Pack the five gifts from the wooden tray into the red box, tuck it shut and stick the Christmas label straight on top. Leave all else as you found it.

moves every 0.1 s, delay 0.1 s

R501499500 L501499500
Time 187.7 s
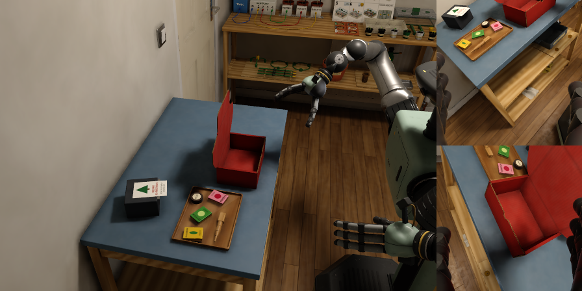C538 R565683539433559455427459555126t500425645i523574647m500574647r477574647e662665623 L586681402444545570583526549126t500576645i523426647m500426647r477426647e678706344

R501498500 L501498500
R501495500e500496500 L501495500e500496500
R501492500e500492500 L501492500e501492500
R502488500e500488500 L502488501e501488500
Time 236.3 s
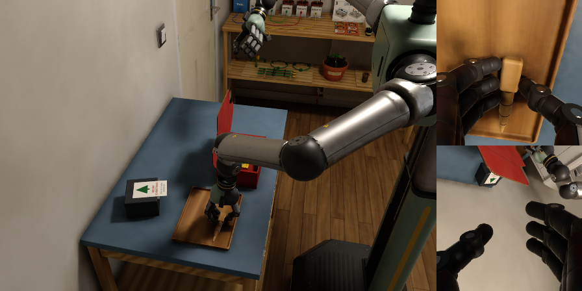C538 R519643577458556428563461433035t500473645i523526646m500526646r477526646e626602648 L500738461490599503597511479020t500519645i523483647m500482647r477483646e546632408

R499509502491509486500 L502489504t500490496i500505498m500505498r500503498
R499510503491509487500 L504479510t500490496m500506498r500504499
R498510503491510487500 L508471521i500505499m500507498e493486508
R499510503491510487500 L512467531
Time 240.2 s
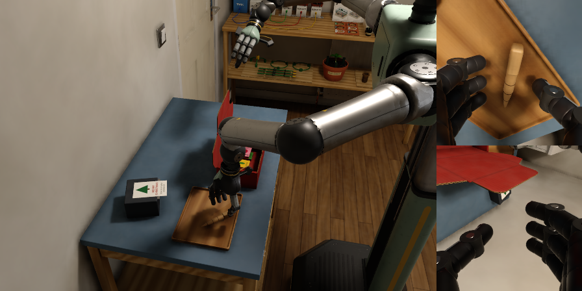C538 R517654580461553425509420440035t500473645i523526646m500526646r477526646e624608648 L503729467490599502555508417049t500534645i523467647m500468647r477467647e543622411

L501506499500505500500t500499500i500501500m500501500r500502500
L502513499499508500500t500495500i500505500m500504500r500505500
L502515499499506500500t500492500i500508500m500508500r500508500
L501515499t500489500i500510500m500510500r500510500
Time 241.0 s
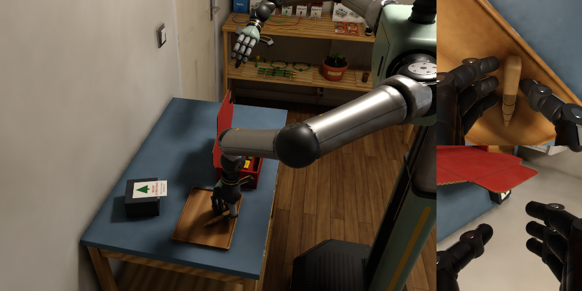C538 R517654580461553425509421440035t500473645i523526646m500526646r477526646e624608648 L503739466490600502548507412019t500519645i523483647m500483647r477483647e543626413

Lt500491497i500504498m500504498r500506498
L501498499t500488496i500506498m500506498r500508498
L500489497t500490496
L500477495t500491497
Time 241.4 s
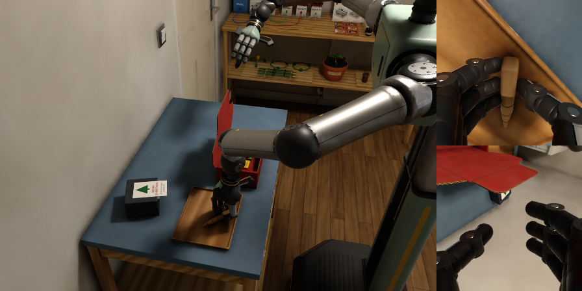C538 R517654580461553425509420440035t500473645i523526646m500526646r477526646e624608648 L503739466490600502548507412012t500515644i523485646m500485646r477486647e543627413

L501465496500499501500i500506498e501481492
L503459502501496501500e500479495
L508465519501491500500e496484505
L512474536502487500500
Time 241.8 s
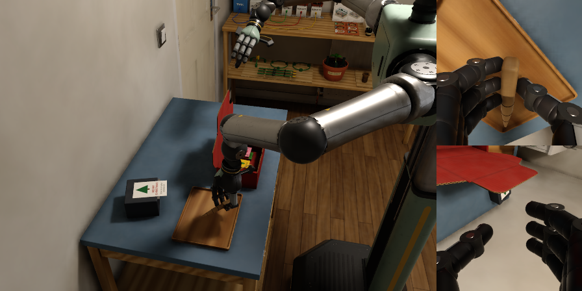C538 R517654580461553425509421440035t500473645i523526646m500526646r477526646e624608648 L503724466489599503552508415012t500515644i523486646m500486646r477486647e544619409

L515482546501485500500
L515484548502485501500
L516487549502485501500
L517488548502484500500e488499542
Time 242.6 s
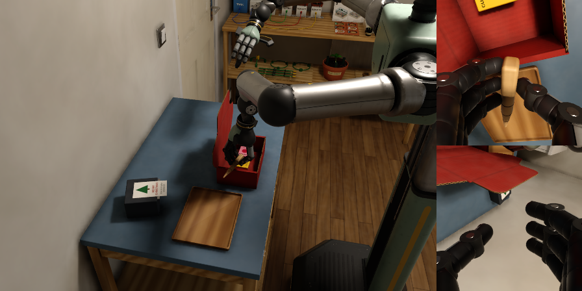C538 R517654580461552425508420440035t500473645i523526646m500526646r477526646e624607648 L516712508488599503584512448012t500515644i523486646m500486646r477486647e535615437

R502509502495506490500e497508500 L517498549503485501500e500500551
R501510502493508488500e496504499 L516499548502485501500e502496551
R501510502492509487500 L512509543502486501500e506504548
R503513502492509485500 L509524535502488500500e508518538
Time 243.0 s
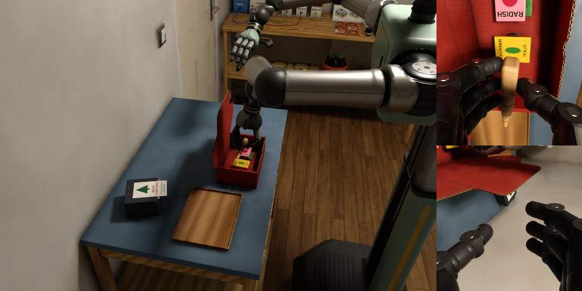C538 R517659582461552424489415448035t500473645i523526646m500526646r477526646e624610648 L522712530487599503594514469012t500515644i523486646m500486646r477486647e534615458

R502511502492509486500 L501532518502493500500e507527522
R500511501492509486500 L495536504e506529510
R501512501492509486500 L495532496e504523503
R501510501492508487500 L497522497
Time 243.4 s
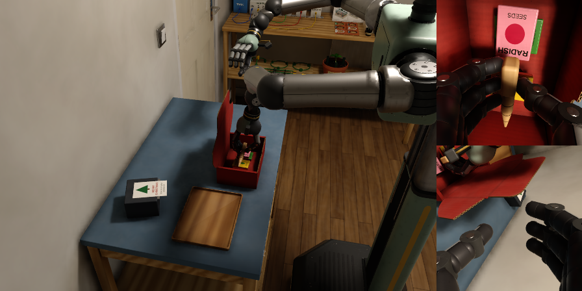C538 R517665583462551423464415462035t500473645i523526646m500526646r477526646e624612648 L522727537487599503597513478012t500515644i523486646m500486646r477486647e537624469

R502506502495505492500 L500509499
L502502499
hold
hold
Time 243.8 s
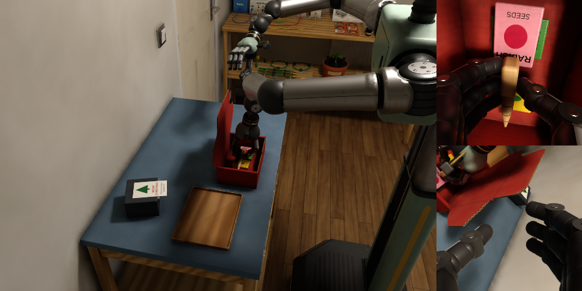C538 R517667584462550422454417469035t500473645i523526646m500526646r477526646e624614648 L521731537486599503596514477012t500515644i523486646m500486646r477486647e538628470

hold
hold
R501499497 L500499498
R501499497
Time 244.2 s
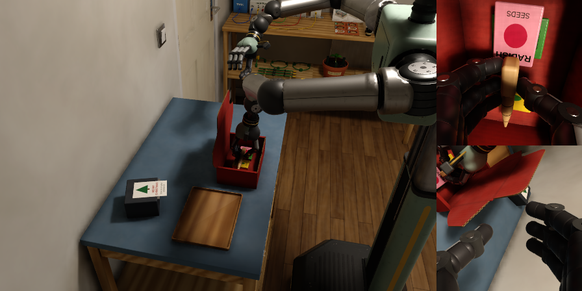C538 R517667584462550422454417469035t500473645i523526646m500526646r477526646e624614648 L521731537486599503596514477012t500515644i523486646m500486646r477486647e538628470

hold
hold
R501504500496504494500 Lt500493497i500504499m500504499r500504498
R501509501493508488500 L501498498t500498500i500501500m500501500r500502500
R501511502492509486500 Lt500501500i500499500m500499500r500499500
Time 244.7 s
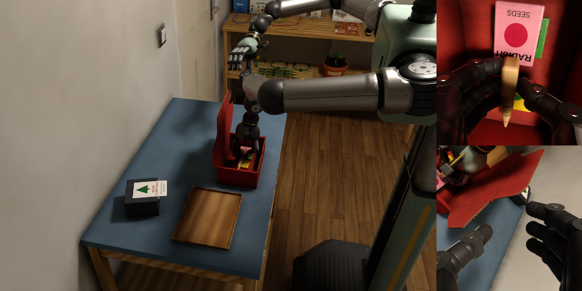C538 R517668584462550422450418472035t500473645i523526646m500526646r477526646e623615648 L521731537486599503596514477012t500515644i523486646m500485646r477486647e538628469

R501511503492509486500 L501498499
R502510502492509486500 L501498499500499500500t500501500i500499500m500499500r500499500
R502510502492509485500 L501496498i500499500m500499500r500499500
R502511503492509485500 L501492490t500503500i500497500m500497500r500497500
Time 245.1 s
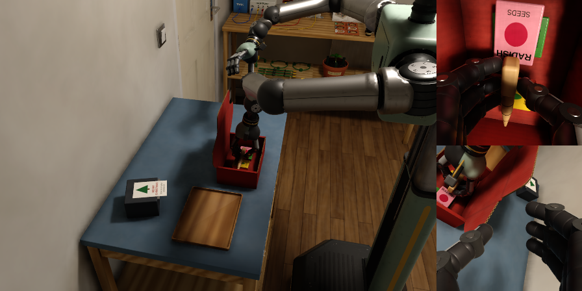C538 R518673585462548421431429490035t500473645i523526646m500526646r477526646e623618647 L521731537486599503596514478015t500517645i523484646m500484646r477485647e538628469

R502511502492509486500 L501487480t500507500i500493500m500493500r500492500
R501510501492509486500 L501481469502500500500t500508500i500493500m500492500r500492500
R501510502492509486500 L499476463504500499500i500494500m500495500
R502511502491509486500 L495473457508499497500t500504500e495485439
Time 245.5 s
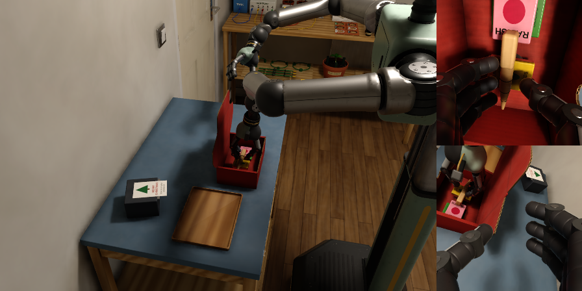C538 R518678587462547421418444506035t500473645i523526646m500526646r477526646e623621647 L521727532486599503596514478023t500520645i523480647m500480646r477480647e536625460

R502511502492509487500 L491473457512498496500m500499500e501487429
R501512502492509486500 L488473458515498496500e509490422
R501513502492509486500 L487475459516498495500e517496425
R501515501492509486500 L485475460517498495500e523497430
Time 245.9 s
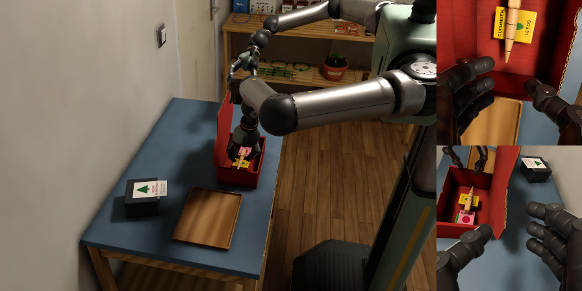C538 R518684588461546420409468526035t500473645i523526646m500526646r477526646e624625647 L518713512489597520597514483032t500525645i523476647m500476647r477476647e536619429

R500516500492509486500 L485477461517498495500e529498435
R498520497492509487500 L485476461518498495500e531499443
R496523494493508488500 L486476461518498495500e533500450
R495523490495505492500 L486477462517497495500e530499460
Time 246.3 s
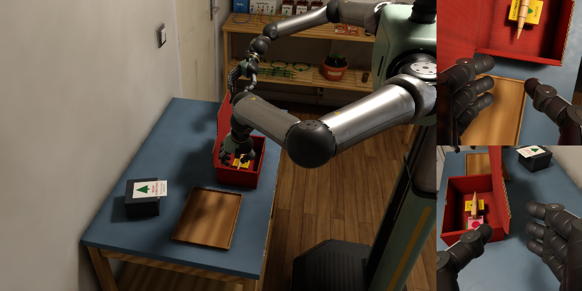C538 R518691589460544420409491541035t500473645i523526646m500526646r477526646e622629646 L511702495494589545599512489032t500526645i523476647m500476647r477476647e549618400

R495519489 L485477463517497495500
R497511493 L485480467518498495500
R500503497500501500500 L485485474518498495500
L484494489518498496500
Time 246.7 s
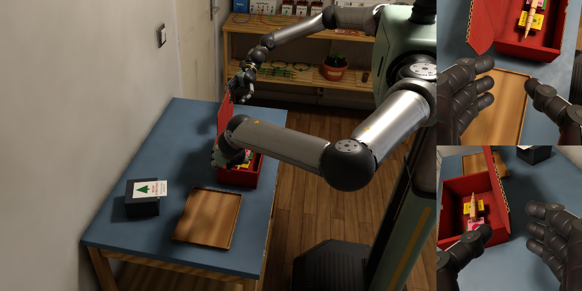C538 R515700585460544420411500545035t500473645i523526646m500526646r477526646e619634643 L505692479497575566600508495032t500526645i523476647m500476647r477476647e563618385

L484504502517497496500
L484514515516497496500
L484519524515498496500
L488518523513498497500
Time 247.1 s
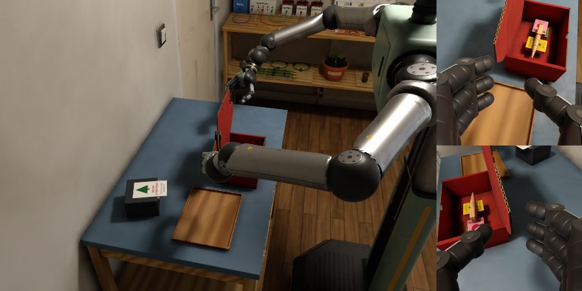C538 R516700584459544420411500546035t500473645i523526646m500526646r477526646e619634643 L497692479498556583600503500032t500526645i523476647m500476647r477476647e563624385

L492513517509498498500
R502498500 L497507508
L501500502502499501500
L502499500
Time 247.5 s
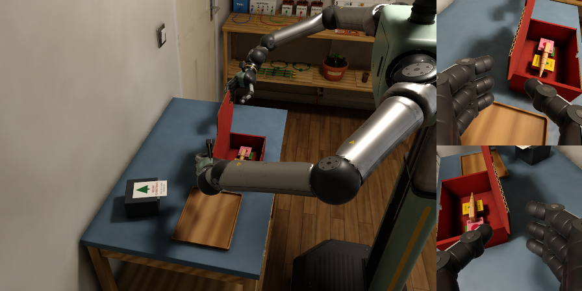C538 R515700585459544420411500546035t500473645i523526646m500526646r477526646e619634643 L493699486499544590600499502032t500526645i523476647m500476647r477476647e559632391

L501500500500500500500
hold
L501499500
hold
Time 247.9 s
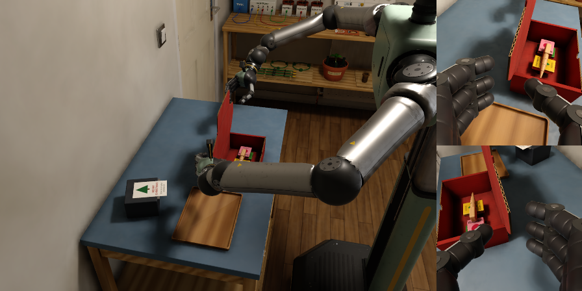C538 R516700585459544420411500546035t500473645i523526646m500526646r477526646e619634643 L493698486498544590600500502032t500526645i523476647m500476647r477476647e559632391

hold
R502499500 L502498501
R502499501
hold
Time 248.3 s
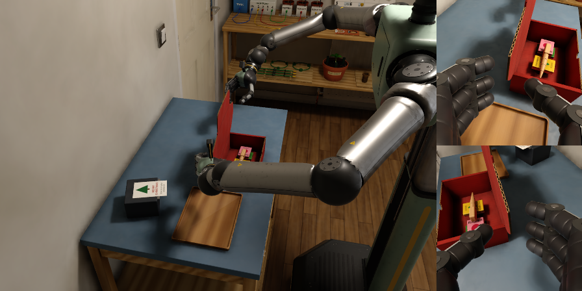C538 R516700585459544420411500546035t500473645i523526646m500526646r477526646e619634643 L493698486498544590600500502032t500526645i523476647m500476647r477476647e559632391

hold
hold
R501502496t500503500i500497500m500497500r500497500 L502501505t500496500i500503500m500503500r500505500
R500506492t500504500i500495500m500495500r500495500 L503503511t500495500i500505500m500505500r500506500
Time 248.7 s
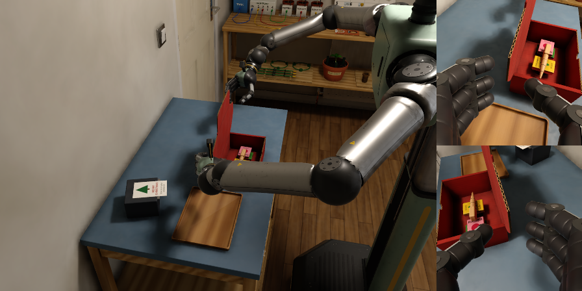C538 R516700585459544420411500546035t500473645i523526646m500526646r477526646e619634643 L493698486498544590600500502032t500526645i523476647m500476647r477476647e559632391

R498508488t500504500 L503506516t500495500r500506500e492503510
R495509485t500504500i500495500m500495500r500495500 L502508518t500495500i500505500m500505500r500506499
R493509484t500504500i500495500m500496500r500496500 L501508519t500495500i500505500m500505500r500506499
R493507485t500504500m500496500r500496500e486504493 L501508518t500495500i500505500m500505500r500506500
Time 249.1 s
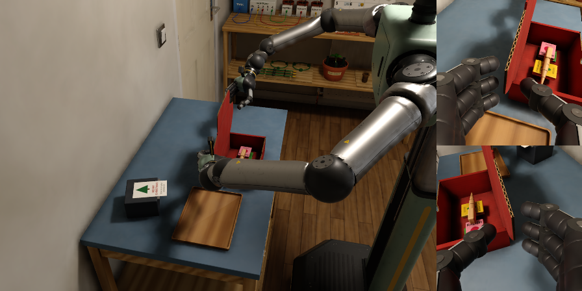C538 R514704579459544420411500546025t500477645i523520646m500520646r477520646e617637642 L493701494499544590600500502021t500520645i523481647m500481647r477484647e557634394

R495505487t500504500i500495500m500495500r500495500 L502506515t500495500i500505500m500505500r500505500
R496504490t500504500i500495500 L502504511t500495500i500505500m500505500r500505500
Rt500504500m500495500r500495500 L502502506t500495500i500505500m500505500r500505500
Rt500504500i500495500m500495500r500495500 Lt500495500i500505500m500505500r500505500
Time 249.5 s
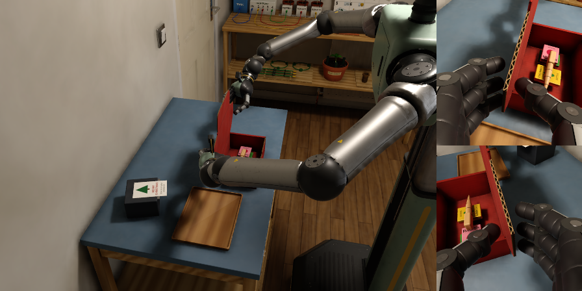C538 R511707574459544420411500546016t500482645i523515646m500515646r477515646e613638640 L493704500499544590600500502010t500514645i523487647m500487647r477490647e555636398

Rt500504500i500495500m500495500r500495500 Lt500495500i500505500m500505500r500505500
R502499499t500504500i500495500m500495500r500495500 Lt500499500i500505500m500505500r500501500
R504499498500503500500t500504500i500495500m500495500r500495500 L503499500500496500500i500505500m500505500
R506499498500508500500t500504500i500495500m500495500r500495500 L506500499500492500500t500488494i500505497m500505497r500508496
